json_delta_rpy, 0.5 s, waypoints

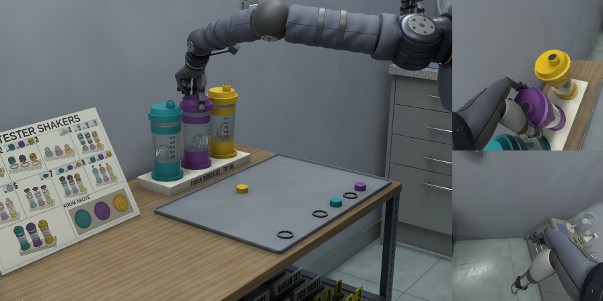R 589 -30 449, 0 0 -100, 100 0 0, 96, tips 15 -12 123, 21 106 124, 4 106 125, -13 107 122, -28 104 102. L 545 651 219, 0 0 -100, -99 -11 0, 91, tips 15 5 125, 23 -101 126, 6 -99 126, -10 -43 56, -22 -41 51. Base. Camera -1439 1007 738, 93 -21 -31, -22 -98 0

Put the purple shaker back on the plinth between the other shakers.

{"right": {"position": {"x": -0.2, "y": -0.1, "z": 0.1}}, "left": {"position": {"x": 0.4, "y": 0.4, "z": -0.4}, "rotation": {"roll": 0.5, "pitch": -0.1, "yaw": 0.0}, "grip": 0.99, "thumb": {"thumb_x": -0.3, "thumb_y": 4.1, "thumb_z": -0.7}, "index": {"index_x": 0.0, "index_y": -1.7, "index_z": -0.9}, "middle": {"middle_x": -0.2, "middle_y": -4.6, "middle_z": 0.2}, "ring": {"ring_x": -0.4, "ring_y": 0.4, "ring_z": -0.5}, "little": {"little_x": 0.7, "little_y": 0.9, "little_z": 0.8}}, "base": {"forward": -0.1, "left": 0.0, "turn_left": 0.0}}
